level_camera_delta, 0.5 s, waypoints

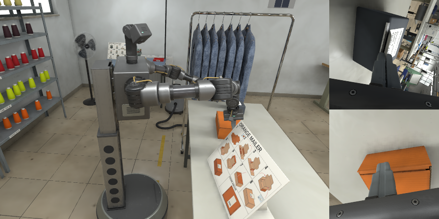R 446 670 1091, 24 96 14, -96 21 20, 0. L 547 703 1556, 86 50 -8, 50 -87 -5, 0. Base. Camera 795, 1 45 89, 100 -2 0

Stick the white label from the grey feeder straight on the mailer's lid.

R500500500 L502479500500500500499 B500500500
